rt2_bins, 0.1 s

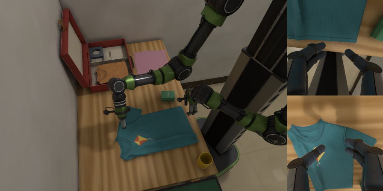R 586 -206 107, 1 0 -100, -28 -96 0, 44, tips 0 -31 146, 12 30 147, -12 30 147. L 225 -103 107, -1 0 -100, -27 -96 0, 43, tips 0 31 146, 12 -29 147, -12 -30 147. Base. Camera 756 299 1050, -30 -51 -80, -87 50 1

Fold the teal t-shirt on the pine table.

0 128 128 128 128 128 128 166 128 128 128 128 128 128 128 128 128 128 128 128 128 128 128 167 128 128 128 128 128 128 128 128 128 128 128 128
